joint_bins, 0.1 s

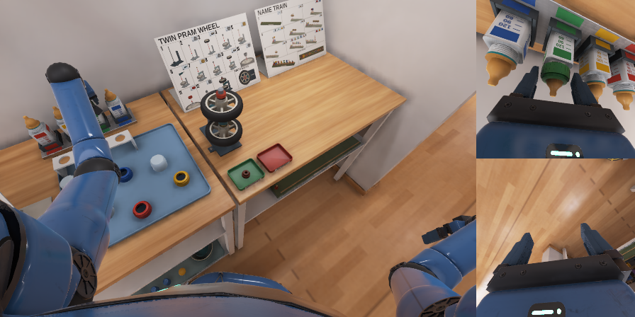R joints 56 27 78 0 -105 -56, 367 -642 711, 0 0 -100, 0 100 0, 94. L joints 35 49 66 -8 -81 15, 655 657 903, 37 43 -82, -77 63 -1, 64. Torso joints 532. Base. Head 7 55. Camera 102 9 1447, 57 7 -82, 12 -99 0

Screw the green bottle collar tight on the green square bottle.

128 128 128 128 128 128 255 122 137 109 109 125 167 174 128 128 128 128 128 128
